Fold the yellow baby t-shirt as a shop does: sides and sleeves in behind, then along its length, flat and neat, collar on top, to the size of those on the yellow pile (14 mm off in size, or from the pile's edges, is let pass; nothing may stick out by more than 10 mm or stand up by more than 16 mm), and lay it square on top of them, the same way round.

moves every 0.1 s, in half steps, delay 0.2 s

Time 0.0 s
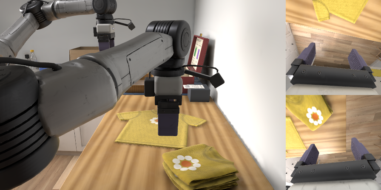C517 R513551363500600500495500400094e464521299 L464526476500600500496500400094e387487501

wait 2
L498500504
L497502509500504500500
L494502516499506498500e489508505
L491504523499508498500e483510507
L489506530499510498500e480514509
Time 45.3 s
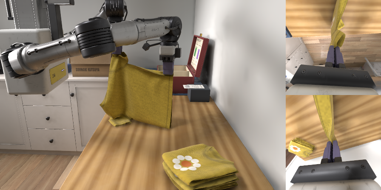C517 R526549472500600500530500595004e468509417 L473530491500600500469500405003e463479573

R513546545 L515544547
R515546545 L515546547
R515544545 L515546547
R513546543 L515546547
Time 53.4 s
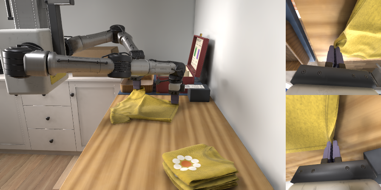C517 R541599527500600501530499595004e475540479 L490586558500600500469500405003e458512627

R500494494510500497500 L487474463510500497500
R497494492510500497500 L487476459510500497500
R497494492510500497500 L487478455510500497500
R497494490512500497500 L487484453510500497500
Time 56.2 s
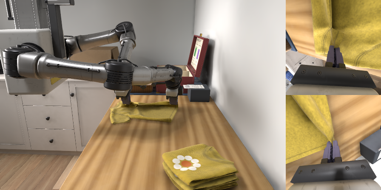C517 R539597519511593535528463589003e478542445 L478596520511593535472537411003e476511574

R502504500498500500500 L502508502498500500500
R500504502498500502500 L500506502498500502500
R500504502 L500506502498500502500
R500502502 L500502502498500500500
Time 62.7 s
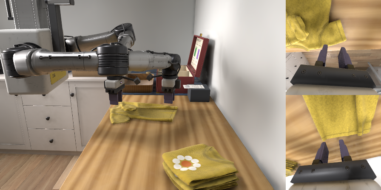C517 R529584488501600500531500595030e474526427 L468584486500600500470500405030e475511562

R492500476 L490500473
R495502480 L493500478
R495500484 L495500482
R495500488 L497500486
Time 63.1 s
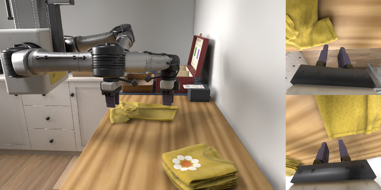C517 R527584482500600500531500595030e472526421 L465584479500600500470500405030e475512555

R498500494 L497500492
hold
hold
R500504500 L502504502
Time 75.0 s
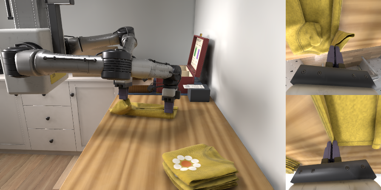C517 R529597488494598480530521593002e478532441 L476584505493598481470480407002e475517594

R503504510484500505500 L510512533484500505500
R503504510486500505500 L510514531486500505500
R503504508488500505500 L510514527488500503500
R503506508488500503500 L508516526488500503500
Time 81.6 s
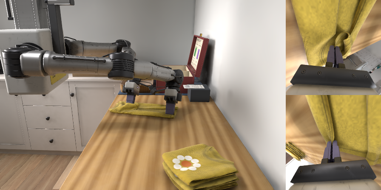C517 R530601494486588456527547584002e478537462 L482599523485588455473453416002e466536619

R500502502506500498500 L502504506506500498500
R500502502510500497500e501488484 L503506508508500497500
R500504504510500497500 L503506508510500497500
R502502504510500497500 L503504508510500497500e505482492
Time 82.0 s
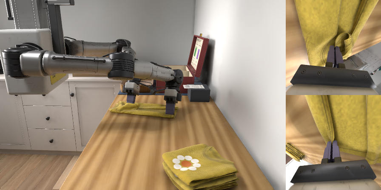C517 R530602494487590459527543586002e479537460 L482600524487590459473457414002e466535618

R500504502508500497500 L502504506508500497500
R500502500506500498510 L500502506506500498511
R500500502508500497500 L500500506508500497500
R502496506512500497500 L502496506512500497500
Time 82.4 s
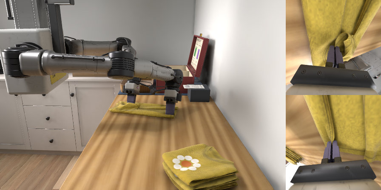C517 R531602495489593464528538588002e479536458 L483601525489593464472462412002e467532616

R503496508514500497500 L502496506514500497500
R502498504514500495500 L502496506514500495500
R500500504 L500498506510500497500
R500500504504500500500
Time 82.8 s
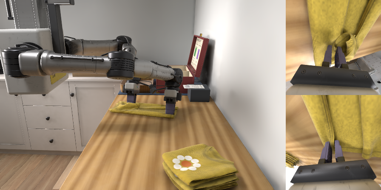C517 R531601496491596473529529591012e479535453 L483600526491596472471471409013e468529614

R502502506502500500500 L502500504502500500500
R502502506504500500500 L502500506504500498500
R502500506504500498500 L502500506504500498500
R502500506506500498500 L502500506504500498500
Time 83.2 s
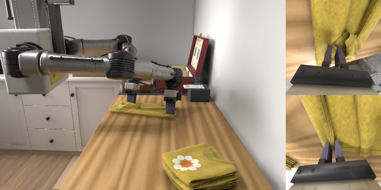C517 R531602497492597475529526592012e479535453 L483600527492597475471474408013e469528614

R503500510506500498500 L503500510506500500500
R503502512508500497500 L503500512508500497500
R503500514508500497500 L505500514510500497500
R503498512510500497500 L505500516510500497500
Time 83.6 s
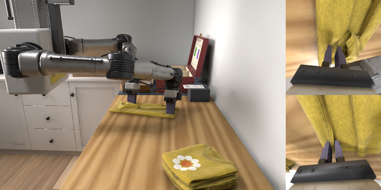C517 R532602499494598479530521593012e479536453 L484600529493598479471478407013e469527613

R505492512512500497500 L505492518510500497500
R505482512512500497500 L505482520512500495500
R503472510512500495500 L505472518514500495500
R502464506512500495500 L505466512514500497500
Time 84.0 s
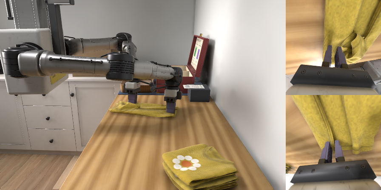C517 R533600501496599487530514594012e479536451 L485599533496599487470486406013e469524613

R502460498512500497500 L506462506510500497500
R499456492510500497500 L506462502508500497500e499464490
R499458486508500497500 L506462502508500497500
R499460486506500498500 L504464500508500497500
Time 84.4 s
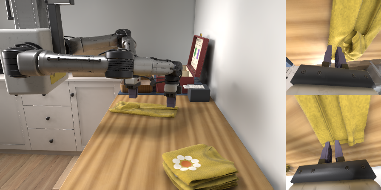C517 R533592501499600495530505595012e478532445 L486591535498600494470494405013e468517612

R499466486506500500500e496478476 L504470500506500500500e500488496
R499472488 L502474500504500500500e500484494
R499480490502500500500 L502482502504500500500
R500486494502500500500 L502486502
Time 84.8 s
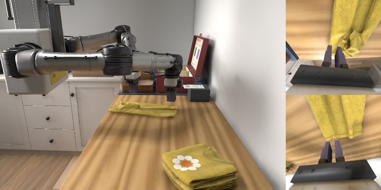C517 R533584498499600499530501595012e478527440 L487584535499600499470499405013e468513611

R500492496
hold
L500500500
hold
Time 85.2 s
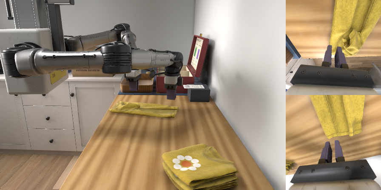C517 R533583498500600500530500595012e477526438 L487583535500600500470500405013e468511610

hold
R500500500500502500500 L500500498500502500500
R500500500500504500500 L500500496500504500500
R500500500500504500500 L500500496500506500500
R500500500500504500500 L498500496500508500500
R500500500500506500500 L498500496500510500500
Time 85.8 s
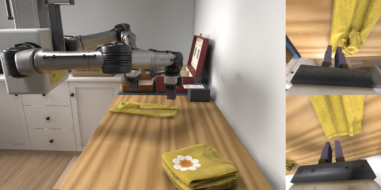C517 R533583498500600500532500595012e477526438 L487583534500600500467500406013e468511610

R500500500500506500500 L498500494500510500500
R500500498500506500500 L498500494500510500500
R500500498500508500503 L497500492500514500500
R500500498500510500500 L497502492500516500500
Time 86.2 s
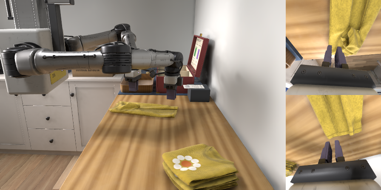C517 R533583497500600500536500593012e477526438 L486583533499600500461500408013e469512609

R500500500500510500500 L497502490500518500500
R500502500500510500500 L497502490500520500500
R500502498500512500500 L495502488500524500500
R500500498500514500500 L495502486500526500500
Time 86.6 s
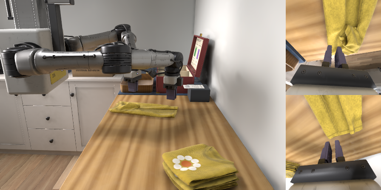C517 R533583497500600500543500590015e477527438 L486583531499600500449500414013e469512607

R502500498500514500500 L495502484500528500500e505498486
R502500498500516500500 L495504484500530500500e505498486
R500500498500518500500 L493506486500532500500e505502488
R500500498500518500503 L493506484500534500500e505504490
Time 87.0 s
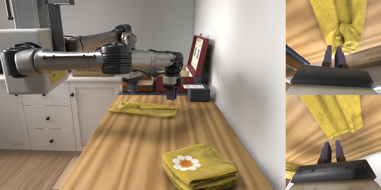C517 R533583497499600500552500585015e477527438 L485583528500600500433500426013e471512605

R500502498500520500504 L493506482500536500500
R500502498500522500500 L495506482500536500500
R500502498500522500505 L495508484500536500500
R502502498500524500500 L493508484500536500500
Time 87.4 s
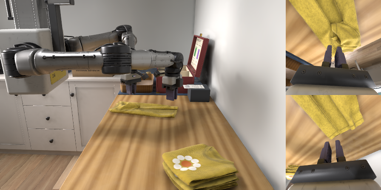C517 R533583496500600500564500577015e477527437 L483585525500600500416500446013e472514602

R502502496500524500500e500492500 L493508484500538500500
R500500496500526500500 L495508484500538500500
R500500498500526500503 L495508484498536500500
R500502498500526500500 L493510486498534500500
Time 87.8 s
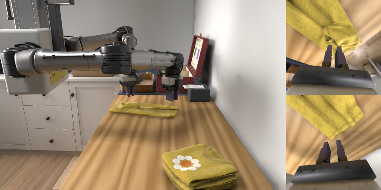C517 R533583496500600500577500564020e477526437 L482586522500600501404500470013e473516599

R500502498500528500500 L493510488500532500500e505504484
R500502496500528500500 L495510488500530500500e505502482
R502502496500528500503 L497510488500530500500
R502502496500528500500 L497512490500528500500
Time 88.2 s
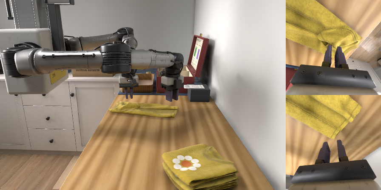C517 R533584495500600500588500548023e477526437 L481588519500600500400500494013e474517596

R500502498500526500500 L495510492500524500500
R500502496500526500500 L497508492500520500500
R502502496500526500500 L497508492500520500500
R502502498500526500500 L498508494500518500500
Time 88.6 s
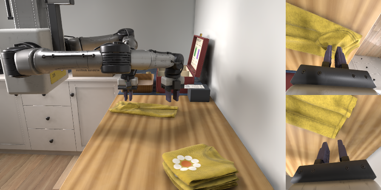C517 R533584494500600500596500529026e477526436 L480591517500600500401500512013e475519594

R500502498500526500504 L498506494500514500500
R500500498500524500500 L498506496500512500500
R502500496500522500500 L498506496500510500500
R502500498500522500500 L500504498500508500500
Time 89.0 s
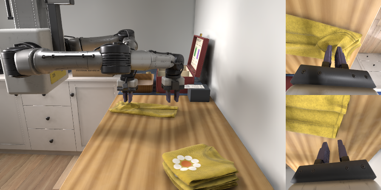C517 R533584494500600500599500511026e477526436 L480592516500600500403500523013e475520593

R500502498500522500505e500496500 L500502498500508500500
R500502498500520500500 L498502498500508500500
R500500498500518500500 L498504498500506500500
R500500498500516500500 L500510500
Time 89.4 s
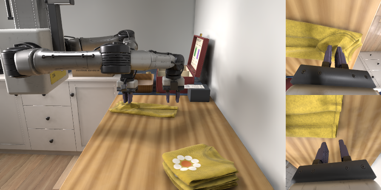C517 R533585493500600500600500496032e477526436 L480593515499600500404499529013e475521592

R500502498500514500500 L502516502500500500504
R500502498500514500500 L500518502e502506496
R500502498500514500500 L500518502500500500509e502504496
R500500498500512500500 L502516502
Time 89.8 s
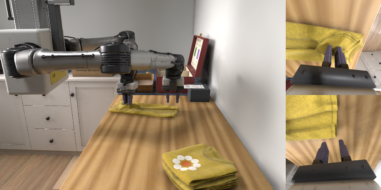C517 R533585493500600500599500484032e477526435 L480596515499600500405499530013e476522592

R500502498500510500500 L502514504500500500513
R500500500500508500500 L500512506
R500500500500508500503 L500512506500500500505
R502500500500506500500 L502512504
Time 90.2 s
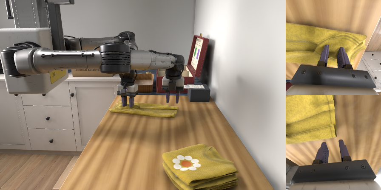C517 R533585493500600500597500477032e477526435 L480599516500600500405499530026e476523592

R500500498500506500500 L502510502500500500505
R500500500500506500500 L500508502
R500500500500506500500 L500508502
R500500500500504500500 L500506502
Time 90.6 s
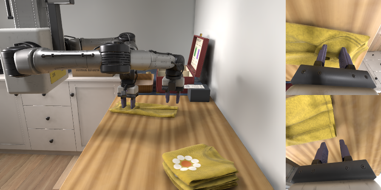C517 R533585492500600500596500472035e477526435 L480601517499600500405499530036e476525593

R500500500500504500500 L500504500
L500504500
hold
hold
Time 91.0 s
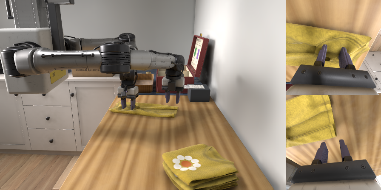C517 R534585492500600500595500469035e477526435 L480602517500600500405499530036e476525593

hold
L500502500
L500504500
L500506500
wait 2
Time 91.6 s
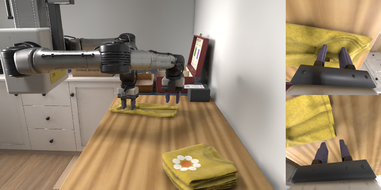C517 R534585493500600500595500469035e477526435 L480602517500600500405499530036e476526593

L500502500500500500497
L500500500
L500496500500500500496
L500488502
L500482502500500500497
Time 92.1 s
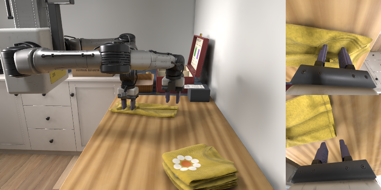C517 R534585493500600500595500469035e477526435 L480602517499600500405499530033e476526593

L500478502
L500474504500500500497
L503474508
L505478512500500500497
